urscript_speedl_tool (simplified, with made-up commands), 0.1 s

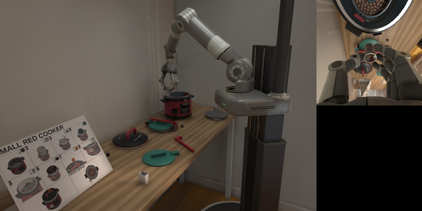R 55 345 1635, -10 98 -19, 86 -1 -51, 30, tips 0 -25 175, 30 20 177, 0 28 179, -30 20 177. Base. Camera 607, -1 28 96, 100 5 0

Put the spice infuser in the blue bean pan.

speedl(in_tool([0.267, -0.011, -0.062, 0.04, 0.02, 0.18]), a=5)
rq_move(230)
set_thumb([0.000, 0.000, 0.000])
set_index([0.000, 0.000, 0.000])
set_middle([0.000, 0.000, 0.000])
set_ring([0.000, 0.000, 0.000])
set_base([0.000, 0.000, 0.00])
